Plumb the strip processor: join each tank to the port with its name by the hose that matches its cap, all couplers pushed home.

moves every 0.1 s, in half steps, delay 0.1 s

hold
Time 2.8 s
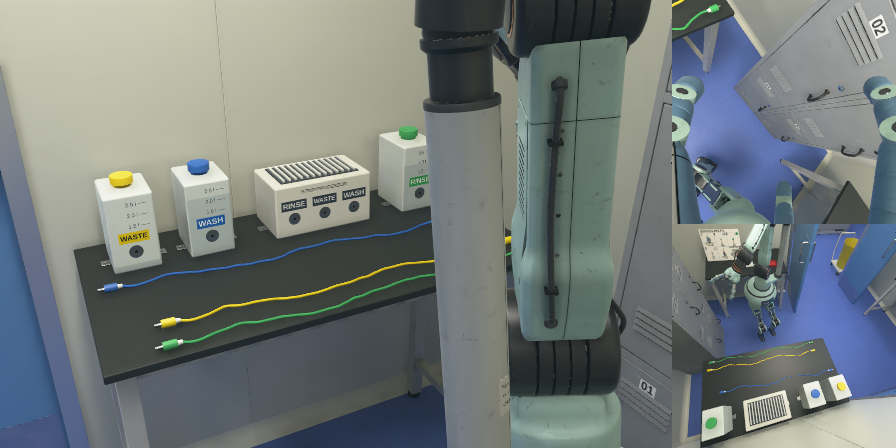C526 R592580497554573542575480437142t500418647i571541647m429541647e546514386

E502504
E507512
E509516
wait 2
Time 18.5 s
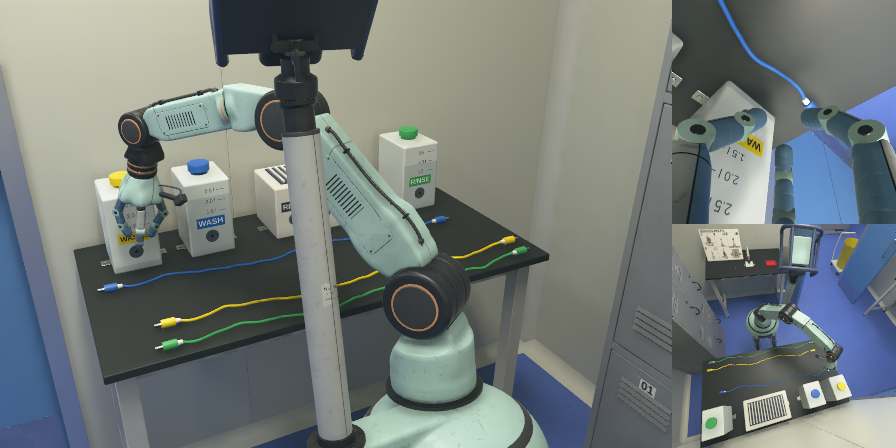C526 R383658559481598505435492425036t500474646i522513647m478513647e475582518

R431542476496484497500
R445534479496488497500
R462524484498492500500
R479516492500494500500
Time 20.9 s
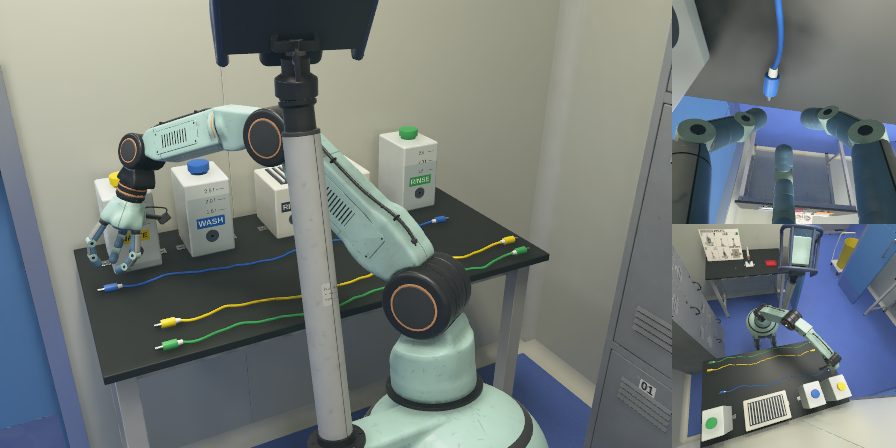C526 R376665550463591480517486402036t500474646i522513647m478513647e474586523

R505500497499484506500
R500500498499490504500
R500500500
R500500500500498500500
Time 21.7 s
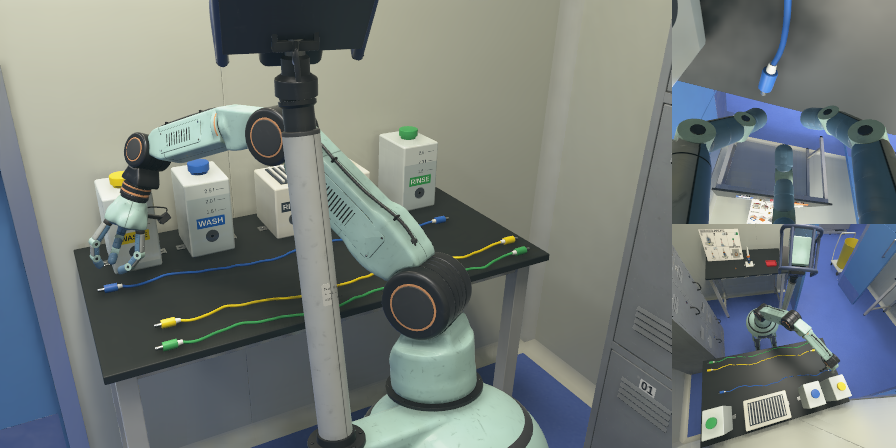C526 R377667550463590477526486405036t500474646i522513647m478513647e474587524

R493534513
R492542519500502500500
R493544517
R494540511502502500500
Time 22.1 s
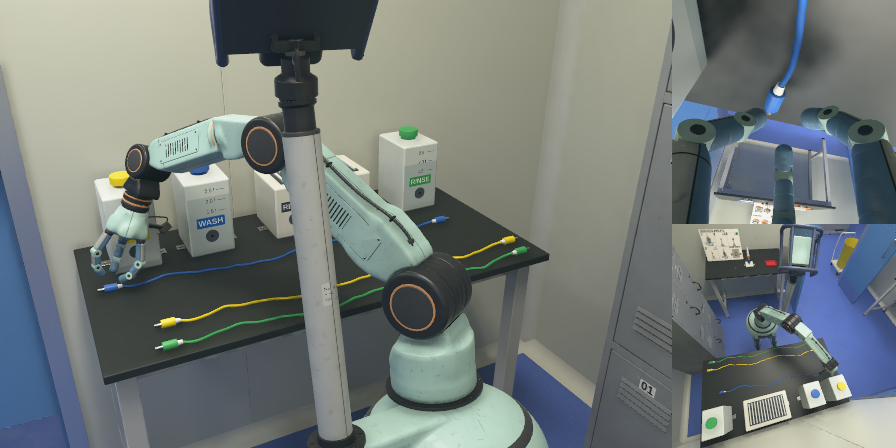C526 R375674553463590477525486404036t500474646i522513647m478513647e471592526

R497534504
R500526502
R500518500
R500510500
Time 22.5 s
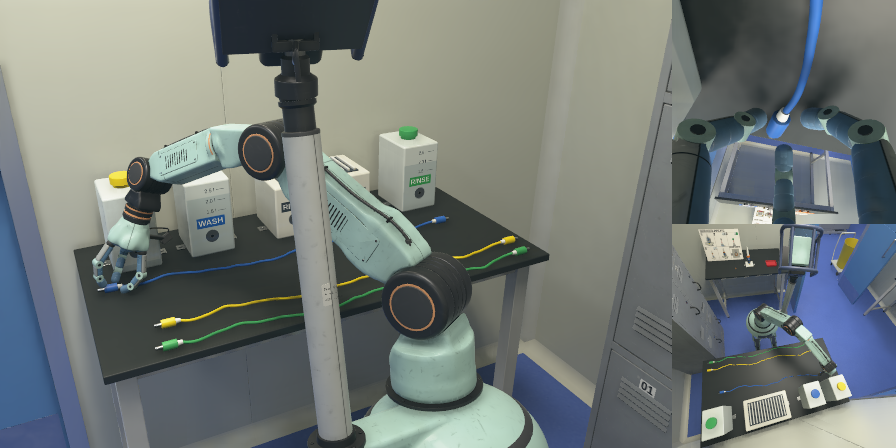C526 R375680554462590478525487404035t500474646i521513646m478513647e470595527

R500506500
hold
Ri503500501
hold
Ri504500502
R500504498i505500502
R500506498t500505500i500498502m504498500
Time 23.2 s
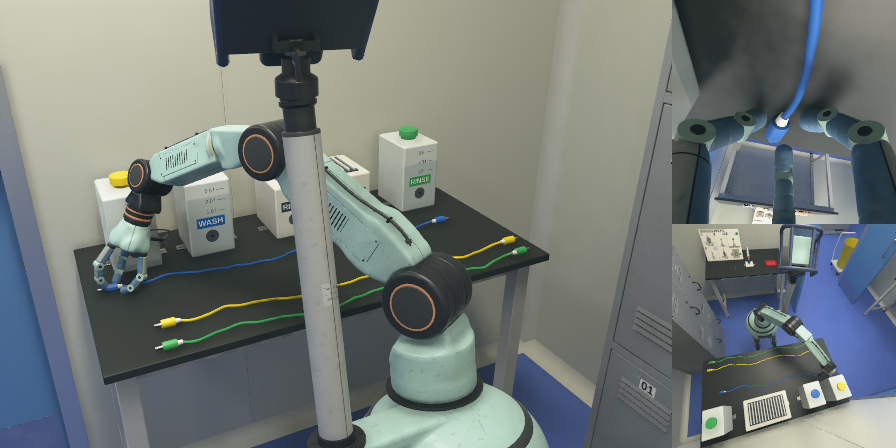C526 R375681554462590478525487404034t500474646i520512645m478513647e470595527

Ri499498501
Rt500505500i498498501m504498500
Rt500505500i498498501m504497500
Rt500505500i498498501m500499500
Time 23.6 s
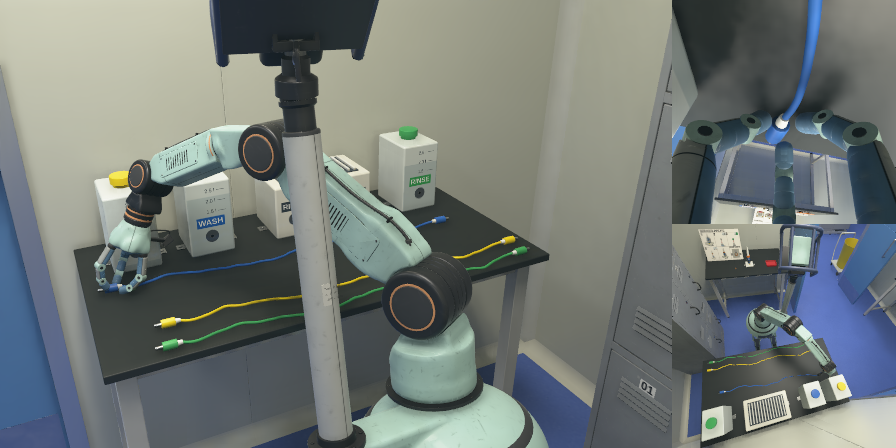C526 R375681554462590478525487404024t500480647i516510646m482511647e470595527

R500504500t500499500i498498501
R500506500i498497501m499500500
Ri498497501
R500506500i498497501
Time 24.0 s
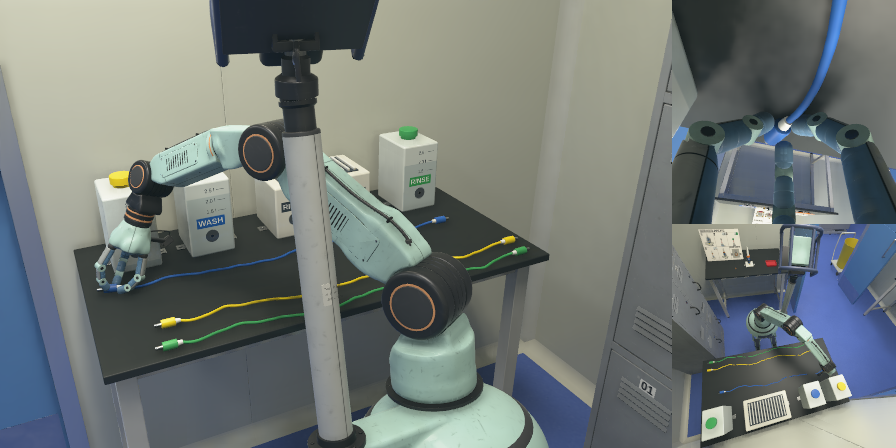C526 R375681554462590478525487404020t500481646i511508646m481511647e470595527

R500508500t500500501i501499500m502499499
Rt500509496i490493493m514492493
Rt500518491i480486484m525486484
Rt500525486i472482477m530482478
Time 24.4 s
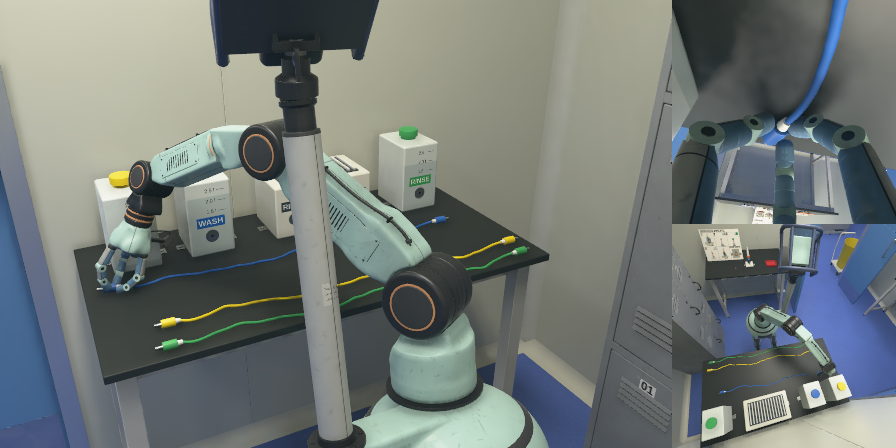C526 R375682554462590478525487404011t500483645i506507643m491509643e470595527

Ri477483480m523483482
R500508498
hold
hold
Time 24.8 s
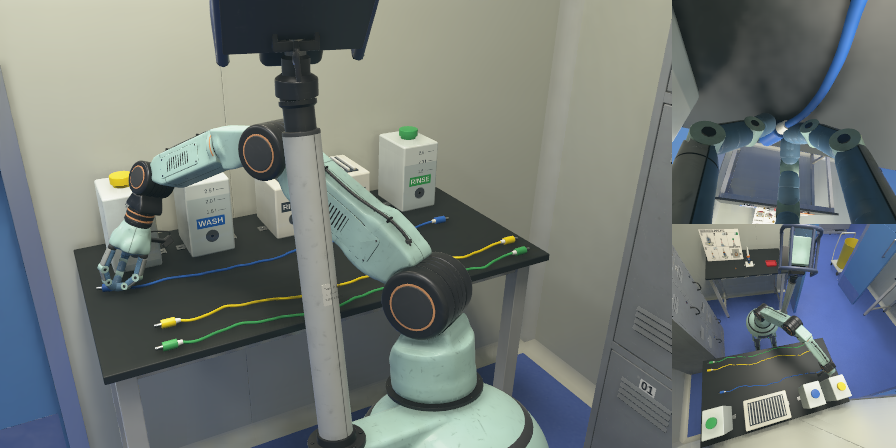C526 R375682554462590479525487404007t500483645i503506642m495509642e470595527

hold
R501502496498502498500
R503494495498506498500
R504478491498510500500
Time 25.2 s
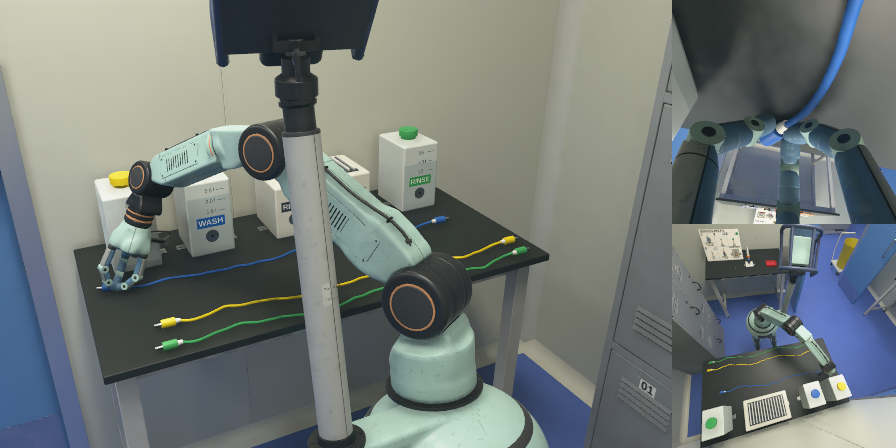C526 R376681553462590479521487403007t500483645i503506642m495509642e471594527

R506460489500514500500t500519490i484487487m512486489
R513450486500520500500t500517491i486488489m510487491
R517446485500526500500
R526444481500532500500t500518491
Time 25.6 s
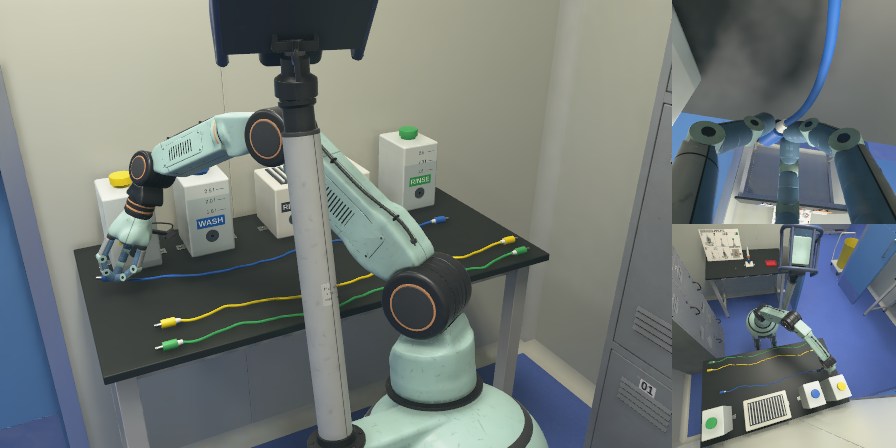C526 R378671551459590485508487401008t500482646i503506643m495509642e476584522

R531444478500534500500t500519491i485487488m512487490
R533442476500534500500t500522488i482486484m515485487
R535442477500536498500t500524486i479484481m518484484
R537440477500536498500t500526485i478484480m519483483
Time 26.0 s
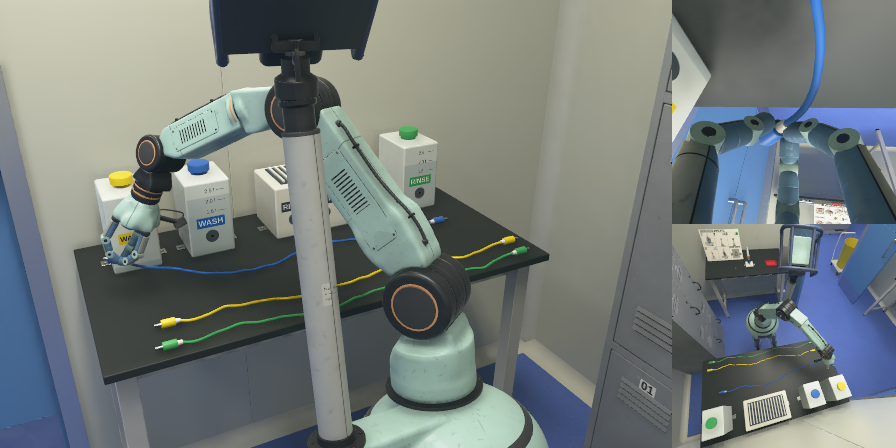C526 R385658546456590497481487403007t500482646i504505643m495509642e487570515

R541440480500536500500
R549446491500536500500
R558456506500536498500
R567464522500536498500
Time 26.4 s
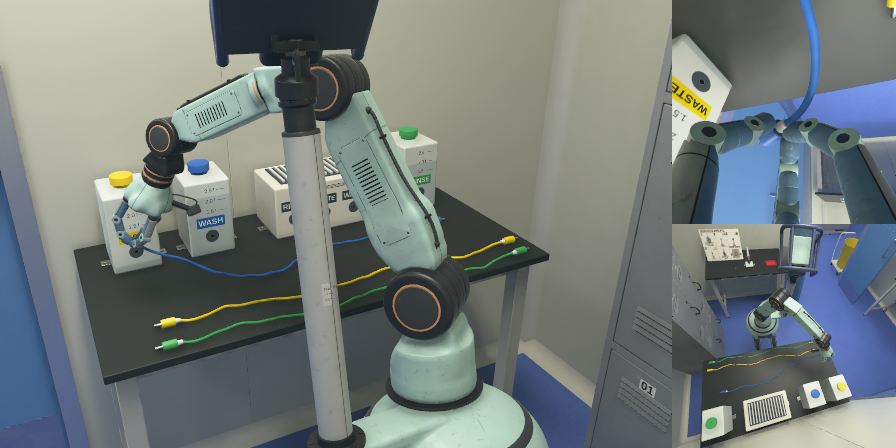C526 R396646545456589509455487412007t500482646i504505643m495509642e500560508

R576472536500536500500
R583478545500534500500
R584484550500532498500
R578498550500528498500
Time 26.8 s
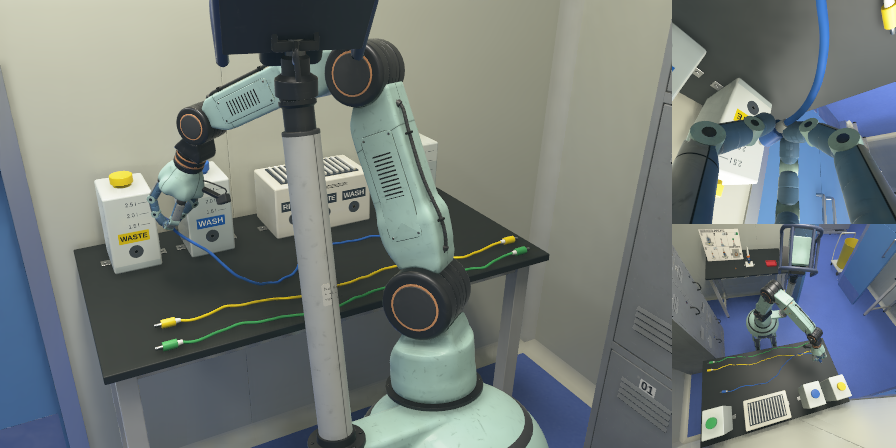C526 R414641554459589520434486426007t500482646i504505643m495509642e513555504

R569516551500526498500
R556540554500524498500
R544560554500520500500
R536574554500516500500
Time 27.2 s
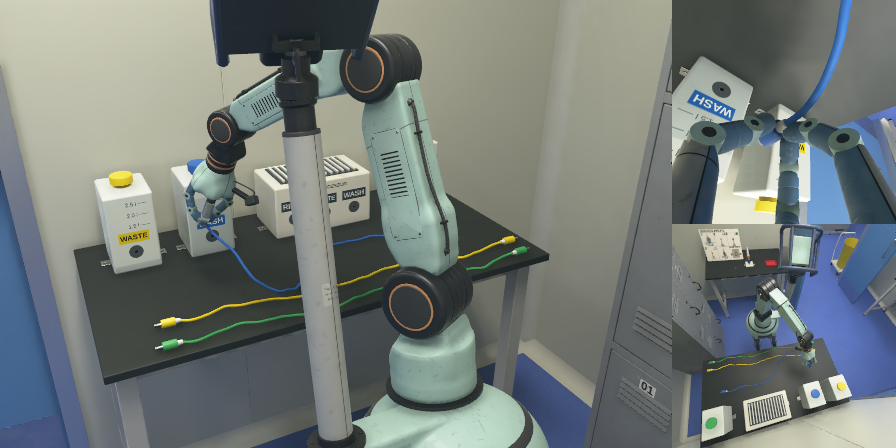C526 R427649566463589527422486439007t500482646i504505643m495509642e515554505

R530578551500512498500
R525576548500510498500
R520566543502508500500
R511554535502504500500
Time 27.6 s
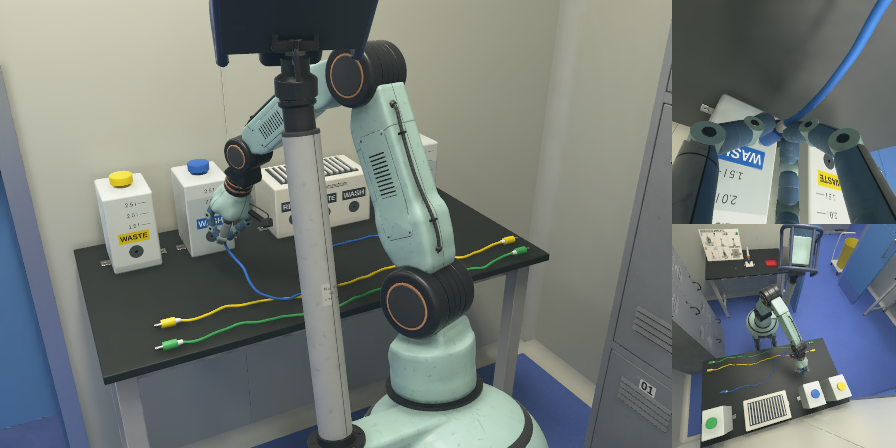C526 R433667578466589530417486446007t500482646i504505643m495509642e509559513

R507542528
R502528521t500523488i480485483m517484486
R502516513500502500500t500518491i486488488m511487491
R501506504
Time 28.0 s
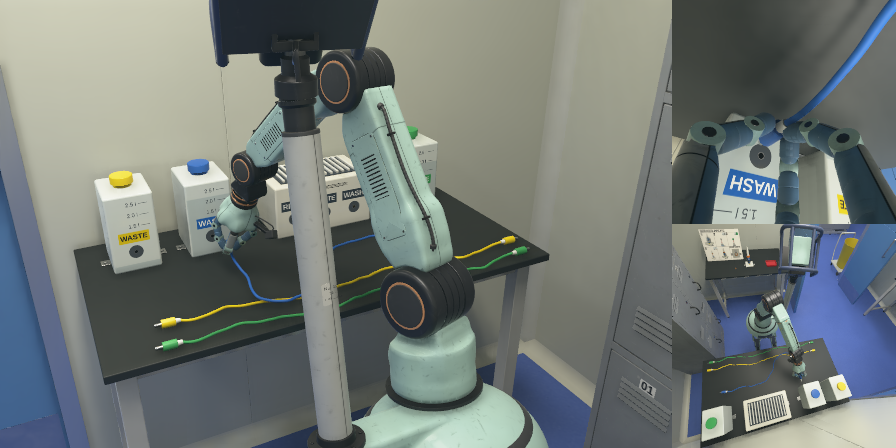C526 R434672582466589530417486446008t500482646i504506643m494509642e506562517

Rm512487491
hold
Ri486488489
hold
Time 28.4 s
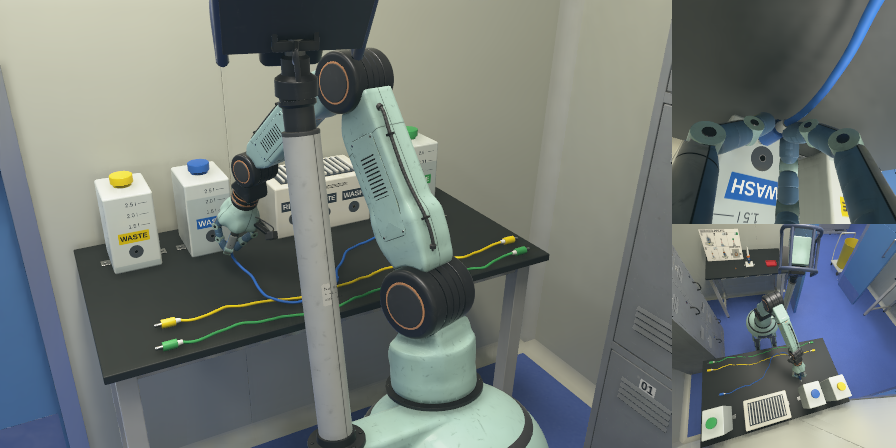C526 R434672582466589530417487447007t500482646i503506643m494509643e506562517

hold
Rt500519491
hold
hold
